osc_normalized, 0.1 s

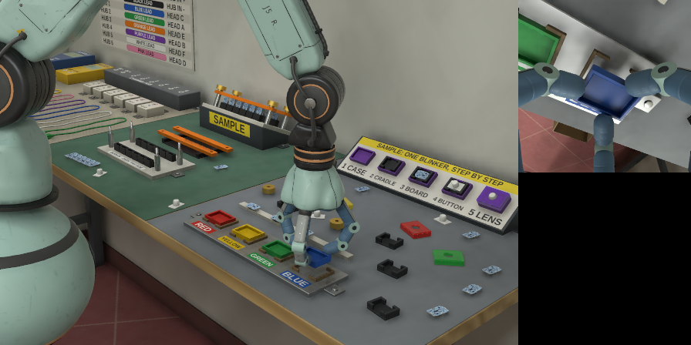R 288 -310 833, -1 0 -100, -1 -100 0, 36, tips 0 -25 132, 24 13 132, -23 12 132. Base. Camera -369 -965 1327, 60 71 -36, 76 -65 0

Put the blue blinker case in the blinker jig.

[0.001, -0.002, -0.014, 0.000, 0.000, 0.000, 0.70, 0.000, 0.000, 0.000, 0.000, 0.000, 0.000, 0.000, 0.000, 0.000, 0.000, 0.000, 0.000]
